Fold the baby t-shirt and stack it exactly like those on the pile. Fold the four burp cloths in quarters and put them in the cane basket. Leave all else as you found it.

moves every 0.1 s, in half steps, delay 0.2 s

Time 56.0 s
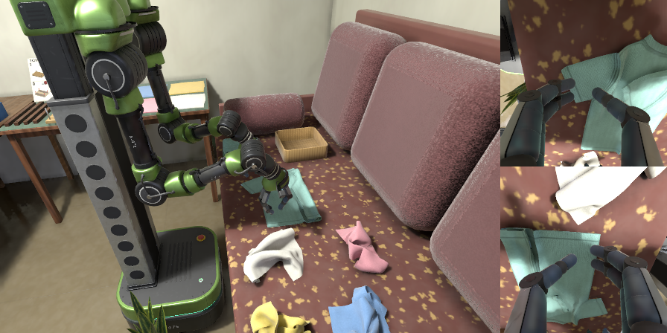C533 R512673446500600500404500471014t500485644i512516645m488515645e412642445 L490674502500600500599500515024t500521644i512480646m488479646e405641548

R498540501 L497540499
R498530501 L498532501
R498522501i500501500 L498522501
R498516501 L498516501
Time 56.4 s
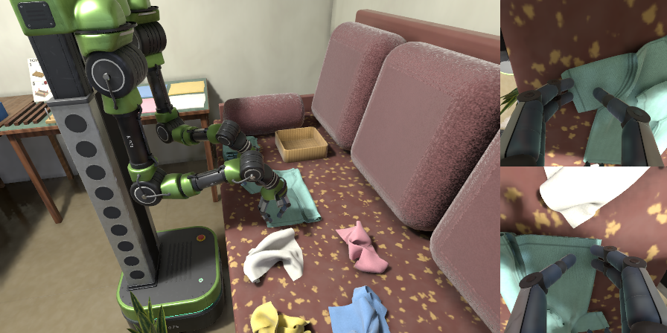C533 R511681446500600500404500471021t500480645i512518647m488518647e410642445 L490681502500600500599500515027t500522645i512478647m488478647e404641549

R498512501 L498512501
R498508501 L498508501
hold
L498504501
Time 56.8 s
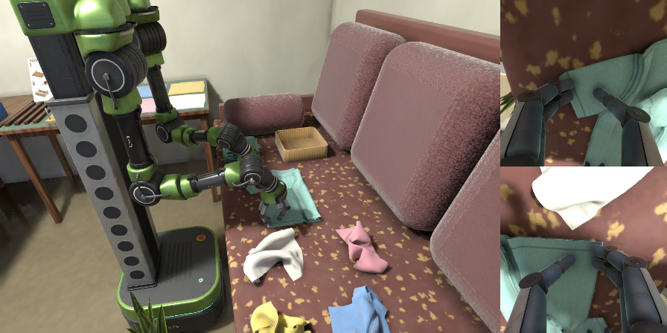C533 R511683446500600500404500471022t500480645i512519647m488518647e409642445 L490683502500600500599500515027t500522645i512478647m488478647e403641549

Rm500501500 Lt500501500
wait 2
R500502500t500505500i500495500m500495500 L501504502t500496500i500505500m500505500
R503502501 L503504501
R504502500t500505500i500495500 L505504502t500496500i500505500m500505500
R505502502t500505500i500495500m500495500 L505504502t500495500i500505500m500505500
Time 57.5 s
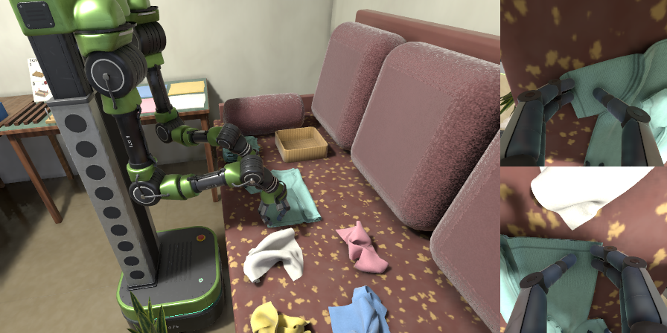C533 R511683446500600500404500471015t500483646i512516646m488515647e410642445 L490683502500600499599500515022t500520645i512481647m488481647e403641549

R505502502t500505500i500496500m500495500 L506504504i500505500m500505500
R505502502t500505500i500496500 L506504504t500496500i500505500m500504500
R505502502t500505500i500496500m500495500 L508504503t500496500i500505500m500504500
R505502502t500505500i500496500m500495500 L508504503t500496500i500504500m500504500
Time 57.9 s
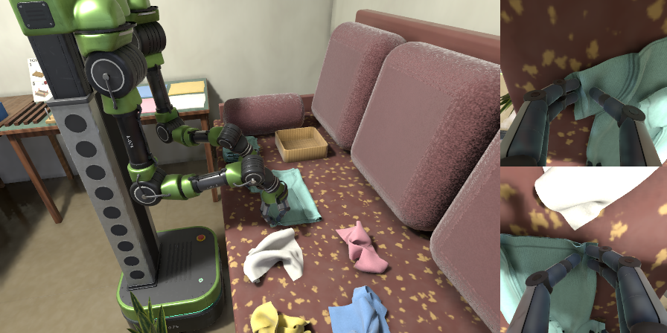C533 R512683446500600500404500471005t500488646i512511646m488510646e411642445 L491683502500600499599500515012t500515645i512487646m488487646e404641549

R505502502t500505500i500496500 L508504503t500496500i500504500m500504500
R505502502t500506500i500496500m500495500 L505504502t500496500i500504500m500504500
Rt500506500i500495501m500494500 L503504503t500496501i500504501m500504501
Rt500502499i500495500m500499499 Lt500496501i500504501m500504501
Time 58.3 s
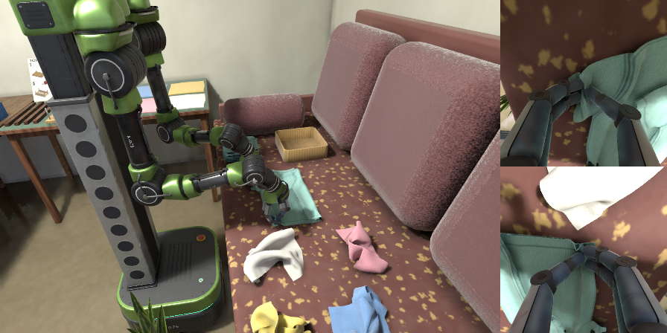C533 R513683446500600500404500471000t500492646i512508647m488508647e411642445 L492683502500600499599500515003t500511645i512491646m488491646e405641549

Ri500493499 L501504502t500496500i500505500m500504500
Rt500509496i500494497m500492497 Lt500494500i500506500m500506500
Rt500519491i500487494m500485494 Lt500499499i500506499m500506499
Rt500528484i500481489m500478490 Lt500497499i500503499m500502499
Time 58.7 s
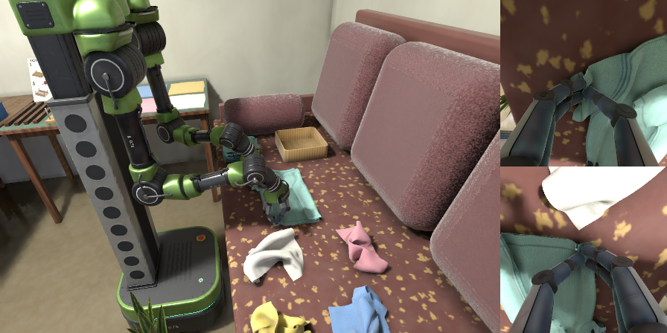C533 R513683446500600500404500471000t500492646i512505647m488508647e412642445 L493683502501600499599499515000t500508646i512494648m488493647e405641548

Rt500529482i500479488m500477488 Lt500487494i500511495m500510495
Lt500477488i500517491m500517491
R498502501 L498504501t500471482i500523487m500522488
R498496501 L496498500t500472483
R496490500 L493490499i500522488
R496490500 L488488499
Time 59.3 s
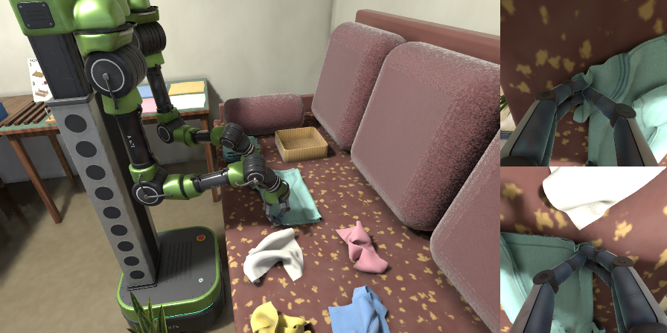C533 R513683446500600500404500471000t500495646i512505647m488507647e412642445 L493683502501600500599500515000t500507646i512496647m488495647e405641548

R496490500 L486488498
R494494501 L482492499
R494496501 L482494499
R493498499 L482496499
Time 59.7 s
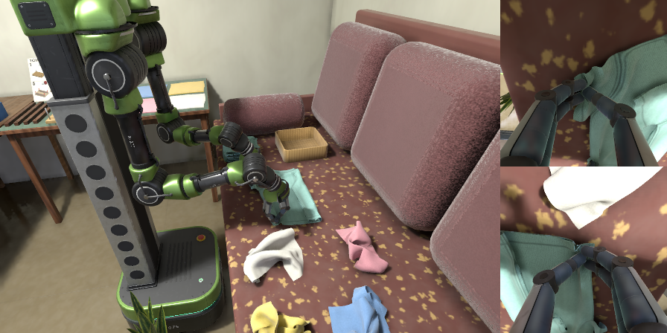C533 R513682446500600500404500471000t500495646i512505647m488507647e412642445 L492681502500600499599500515000t500507646i512495647m488495647e405641549

L484496498
hold
L493498499
R498498501
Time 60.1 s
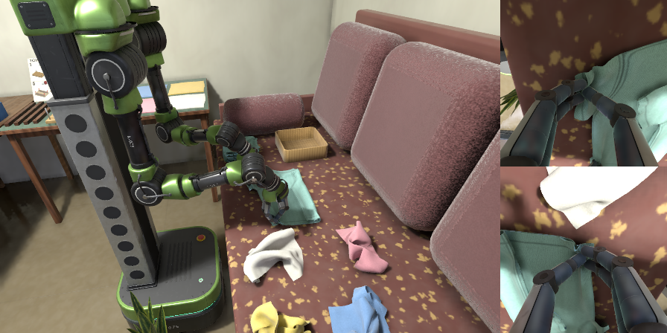C533 R512682446500600500404500471000t500495646i512505647m488507647e411642445 L489681502500600500599500515000t500507646i512496647m488495647e403641550

hold
hold
R501494502 L512472503
R504490500 L527448505
R507490501499500503500 L538440507499500503500
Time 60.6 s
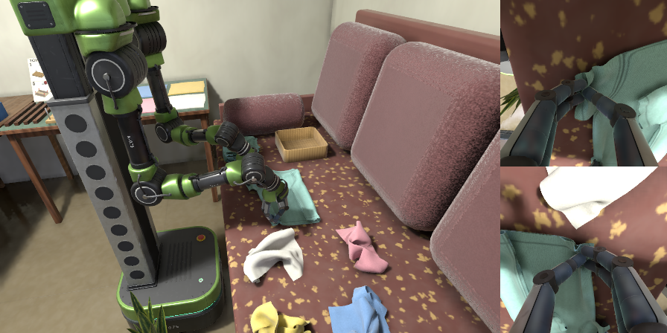C533 R512682446500600500404500471000t500495646i512505647m488507647e411642445 L489680502500600500599500515000t500507646i512495647m488495647e403641549

R510492502498500505500 L541448508499500507500
R508494503499500507500 L543458507500500509500
R508494503500500509500 L544462509500500509500
R510494502499500513500 L550470508499500512500
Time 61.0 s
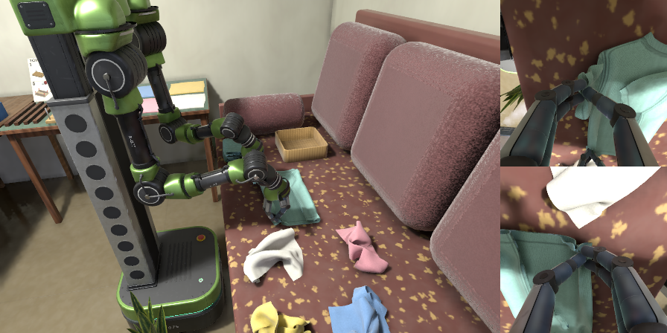C533 R514680446498600499404497471000t500495646i512505647m488507647e414642445 L495671503498600499599503515000t500507646i512495647m488495647e410640546

R510494502497500517500 L555476510498500516500
R512494501496500520500 L562480511497500519500
R512494501496500521500 L565484512496500521500
R512496503496500521500 L564492511496500521500
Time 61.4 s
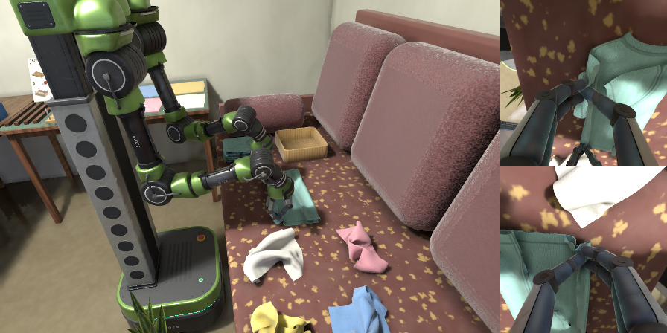C533 R515680447491600499405491471000t500495646i512505647m488507647e418641445 L503668504491600499598509515000t500507646i512495647m488495647e417638542

R511496504497500523500 L562500511495500524500
R508498503495500524500 L560508512495500524500
R510498502495500524500 L560510512495500524500
R510498502495500524500 L555516510495500522500
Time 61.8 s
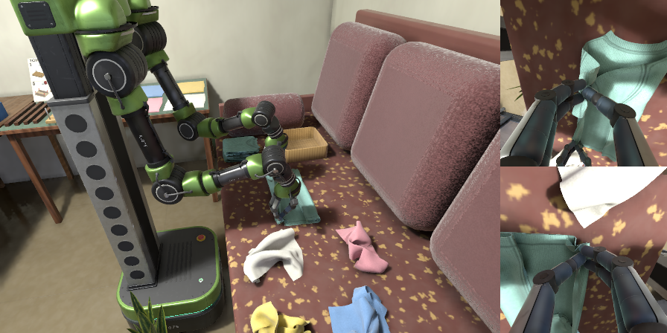C533 R517679447477597497407477472000t500495646i512505647m488506647e429640445 L514667505476597496596524515000t500507646i512495647m488495647e434632538

R508500503495500524500 L548522509495500522500
R507500501495500524500 L544528509495500522500
R505500502495500524500 L539530509497500523500
R505500502497500523500 L532530507496500521500
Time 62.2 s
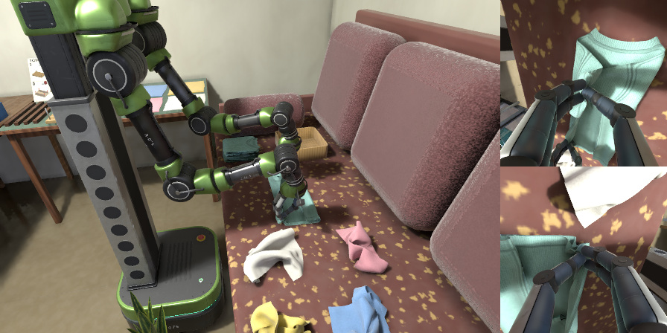C533 R518680447463593494411463472000t500495646i512505647m488506647e438638445 L523671507463593494592537514000t500507646i512495647m488495647e446625537

R505500502496500521500 L525528506497500519500
R503502503497500519500 L518528505497498517500
R503500503497500517500 L515526504497498517500
R501500502 L508518503
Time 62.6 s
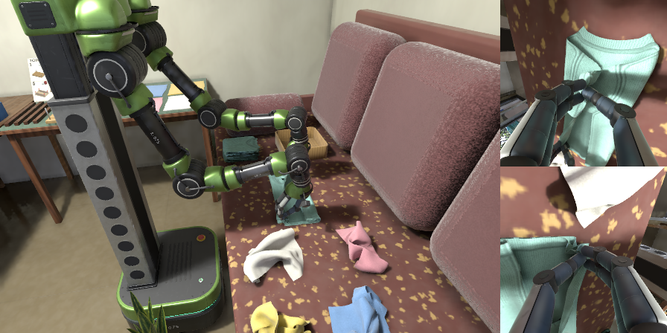C533 R519680447453588493416453473000t500495646i512505647m488506647e444636446 L527675507453588493587547513000t500507646i512495647m488495647e454619536

L503510503
R498500501499500503500
hold
R498498501
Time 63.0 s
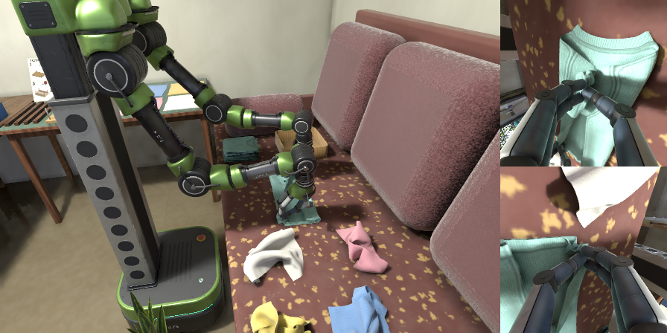C533 R520680447448585492419448473000t500495646i512505647m488506647e448634446 L529678508448585491584553513000t500507646i512495647m488495647e460614535

hold
hold
hold
Rm500479489
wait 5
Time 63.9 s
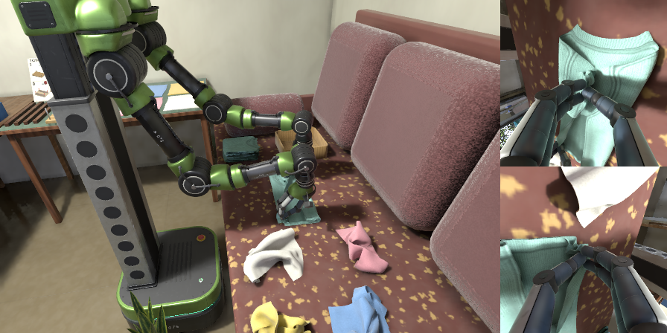C533 R520680447447585492419447474000t500495646i512505646m488505646e449634446 L529678508448585491584553513000t500507646i512495647m488495647e460614535

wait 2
Rt500521487i500486492m500485492 Lt500480488i500516491m500515492
Rt500500496i500504498m500503498 Lt500500496i500497497m500497497
Rt500485499i500521500m500518500 Lt500519500i500481500m500481500
Rt500478500i500522501m500522501 Lt500524500i500479500m500475500
Rt500475501i500522501m500523501 Lt500523501i500477501m500477501
Rt500485501i500511500m500512501 Lt500511500i500488500m500489500
Rt500494500m500505500 Lt500503500
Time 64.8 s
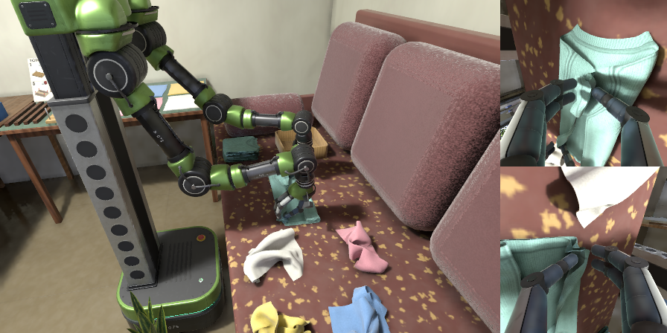C533 R520680447447585492419447474027t500478645i512523647m488522646e449634446 L529678508448585491584553513030t500525645i512479646m488477646e460614535

Rt500496501i500501500 L498498501
R498498501
R501496502t500496501 L501494502
hold
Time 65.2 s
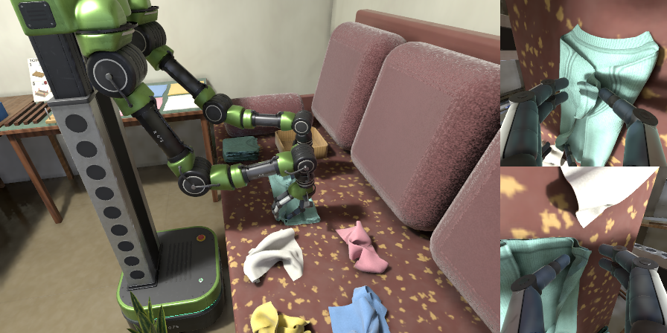C533 R520680447448585492419447474042t500471645i512530646m488530646e449634446 L529678508448585491584553513044t500531645i512470646m488470646e460614535

R503496501t500496501 L501492502
R503494501 L501492502
R503494501 L501492502
R502494504t500497500 L501492502
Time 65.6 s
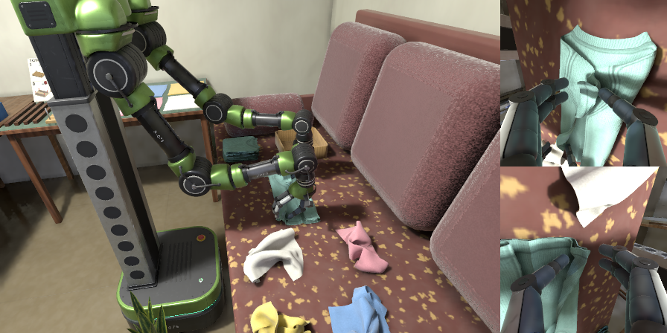C533 R520679447448585492419447473044t500469646i512530646m488530646e449634446 L529677508448585491584553513044t500531645i512470646m488470646e461613535

R502494504t500498500 L501492502
R502492504t500499500 L501492502
R503492501t500501500 L501492502
R503492501t500502500 L501492502
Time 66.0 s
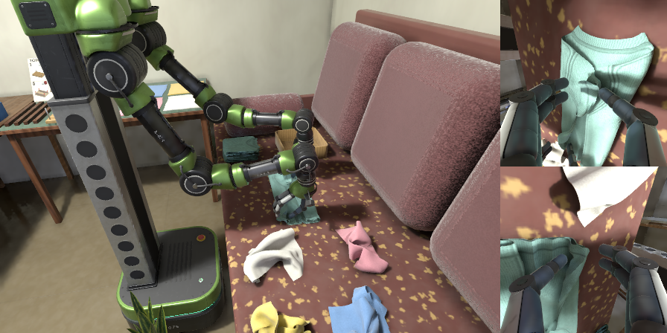C533 R521679448447585492419447474047t500466646i512530646m488530646e450634446 L530676508448585491584553513044t500531645i512470646m488470646e461613535

R503494501 L501492502
R503494501 L503492501
R503494503
R503492503 L501494502
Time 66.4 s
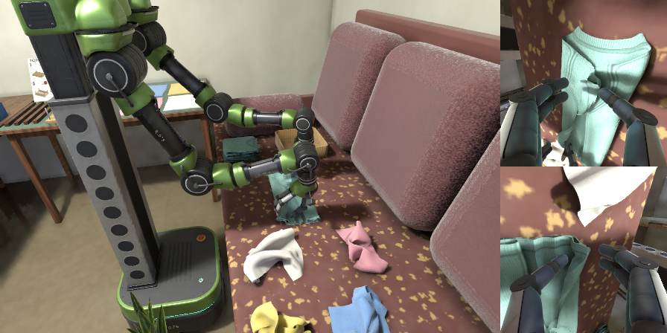C533 R521678448447585492419447474045t500468646i512530646m488530646e450633446 L530676508448585491584553513044t500531645i512470646m488470646e461613535

L501492502
R501494502
hold
hold
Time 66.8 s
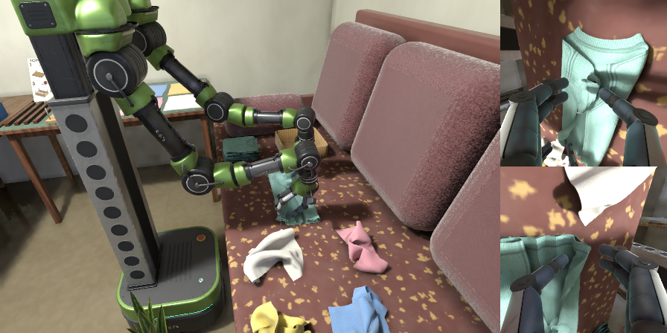C533 R522677448447585492419447474045t500468646i512530646m488530646e451633446 L531675508448585491584553513044t500531645i512470646m488470646e462612535

hold
R493496503502500486500t500495499i500506500m500506500 L494498496502502486500
R488494503505500472500t500488499i500513500m500513500 L488496492505502472500
R483490506506500460500t500489500 L482494489506500460500
R480488505507500457500 L479492488507500457500
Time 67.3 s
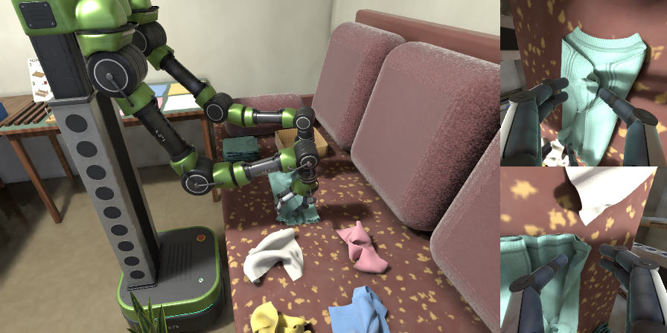C533 R522677448453588493416453473055t500463645i512535647m488535647e448634446 L531675507453588493587548513044t500531645i512470646m488470646e458615535

R481488506506500455500 L481492487506500455500
R483492506508500455500 L483494488506500455500
R485496505508500455500 L485496491507500457500
R486500504508500455500 L486498493507500457500
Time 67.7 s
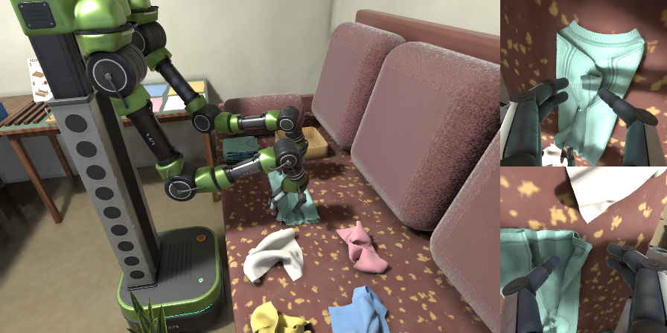C533 R520676449473596496408472472069t500457646i512543646m488543646e437638446 L529674506473596496595527514044t500531645i512470646m488470646e448624536

R486502504506500455500 L489500494508500459500
R487504501506500455500 L489502496506500460500
R487506501506500455500 L489504496506500460500
R490506502507500457500 L490504498506500460500
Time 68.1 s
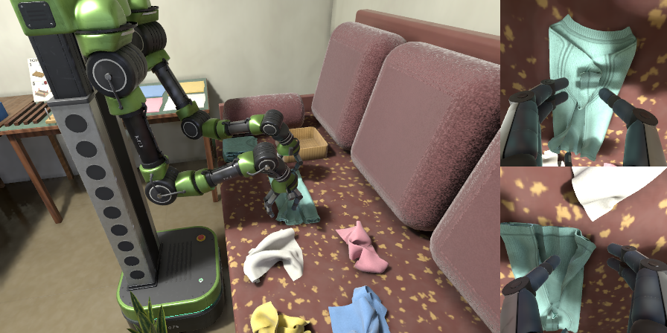C533 R519676450500600500404500471069t500456646i512543646m488543646e418641445 L527674504499600500599501515044t500531645i512470646m488470646e433633538

R493510503506500469500 L493506499505500472500
R496516502503500481500 L498510501
R501522502 L502512499
R505524502 L504516500
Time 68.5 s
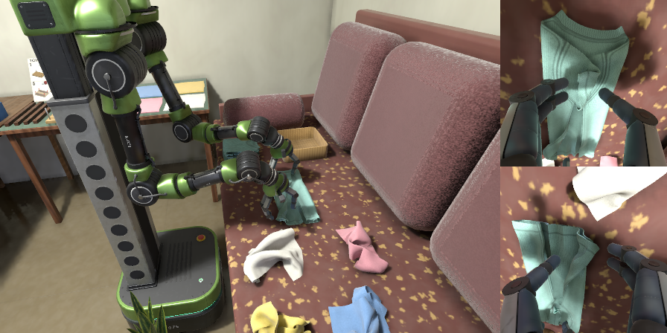C533 R518677450519598503406519471069t500456646i512543646m488543646e407642445 L527674504516599502598484515044t500531645i512470646m488470646e425636539

R514514502 L512510501
R522504505 L518506505
R529498506 L525502506
R532496507 L527502507
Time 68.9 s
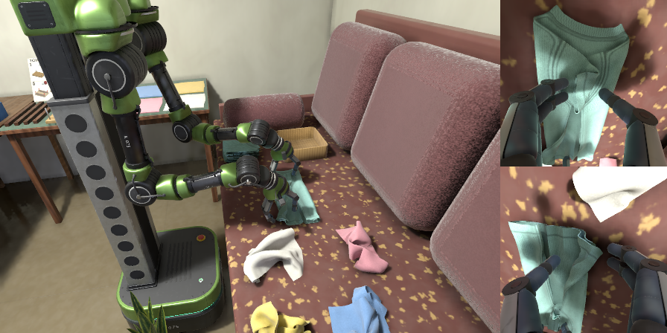C533 R519681450520598503406520471069t500456646i512543646m488543646e405641446 L528677504517599503597483515044t500531645i512470646m488470646e425636540

R531492506 L531498506
R527486505 L531496506
R524482505 L531494506
R521482504 L531494506
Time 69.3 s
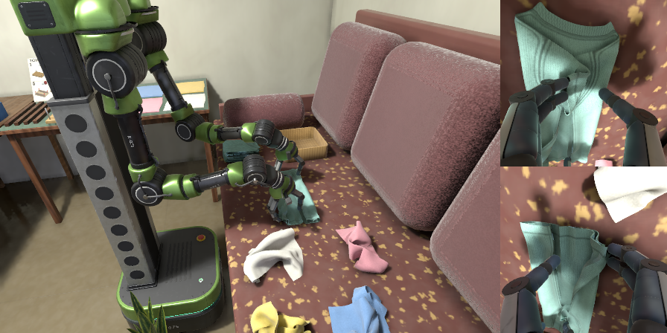C533 R525680451520598503406520471069t500456646i512543646m488543646e412642445 L533677505517599503597483515044t500531645i512470646m488470646e429634538

R524486505 L531494506
R527490505 L532494507
R527494505 L532494507
R528496505 L532496507
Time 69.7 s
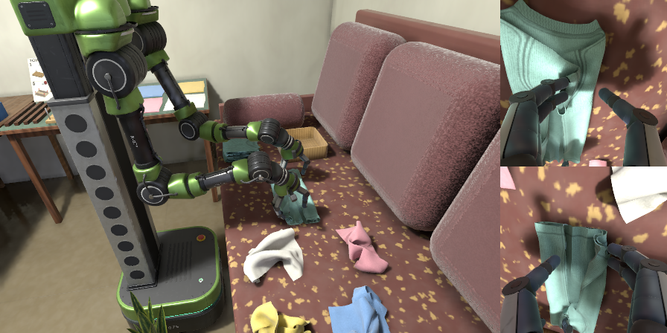C533 R529678452520598503406520471069t500456646i512543646m488543646e416642445 L539676506517599503597483515044t500531645i512470646m488470646e434632537

R528498505 L531496506
R527496505 L531494506
R522482505 L527484505
R513466505 L524474505
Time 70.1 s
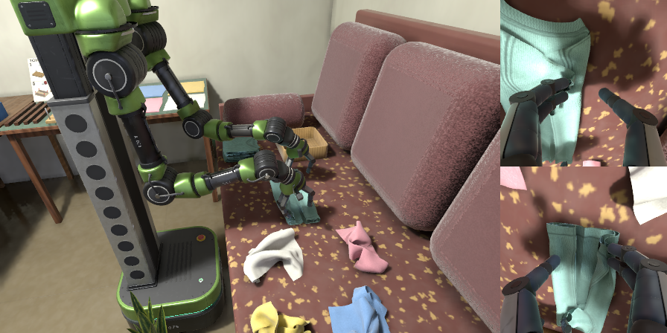C533 R534677452520598503406520471069t500456646i512543646m488543646e421641445 L544676507517599503597483515044t500531645i512470646m488470646e438630537

R508452503 L520466504
R505448502 L520464504
R503462501 L512472503
hold
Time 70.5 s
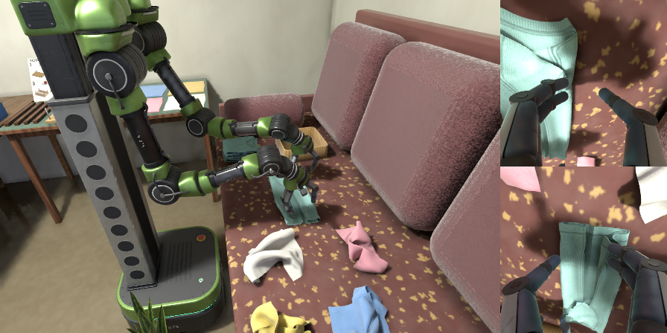C533 R536671453521598503406521471069t500456646i512543646m488543646e424641445 L548672507517599503597483515044t500531645i512470646m488470646e442628536

L501492502
R498496501
hold
hold
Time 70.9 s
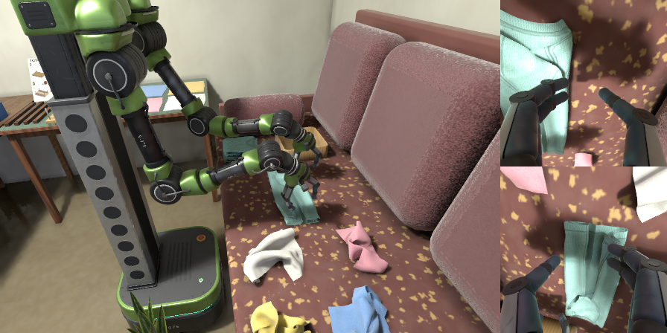C533 R537669453520598503406520471069t500456646i512543646m488543646e425641445 L549670507517599503597483515044t500531645i512470646m488470646e443627536

R469510494
R445522490
R445530490
R466530493
R488530499
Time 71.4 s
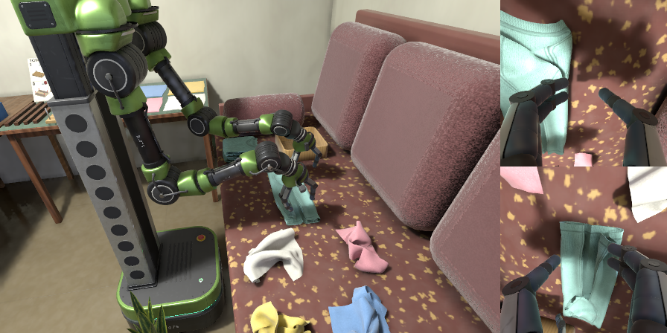C533 R532671452521598503406521471069t500456646i512543646m488543646e419641445 L549670507517599503597483515044t500531645i512470646m488470646e443627536

R501530502
R512522503
R521512504
R527504505
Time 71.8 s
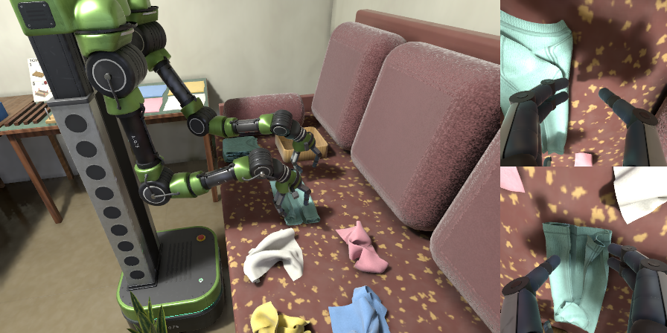C533 R530676451520598503406520471069t500456646i512543646m488543646e417642445 L549670507517599503597483515044t500531645i512470646m488470646e443627536

R529502506
R531502506
R531502506
R531500506
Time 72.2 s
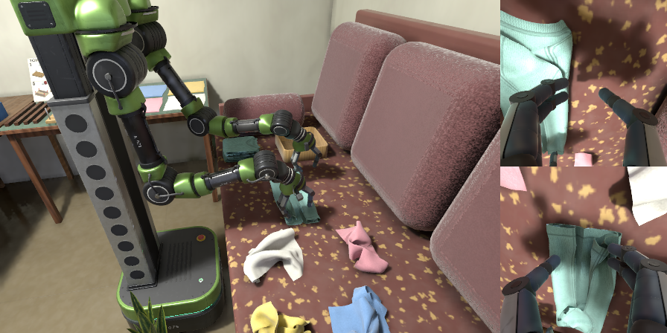C533 R534677452520598503406520471069t500456646i512543646m488543646e422641445 L549670507517599503597483515044t500531645i512470646m488470646e443627536

R531498506
R529496506
R529496506
R529496506
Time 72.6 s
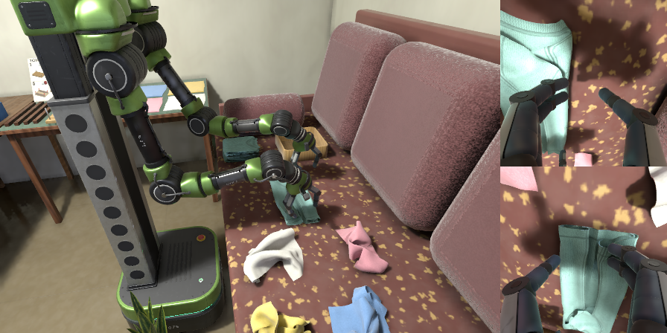C533 R539678453520598503406520471069t500456646i512543646m488543646e426641445 L549670507517599503597483515044t500531645i512470646m488470646e443627536

R529494506
R522480505
R515466504
R508452503
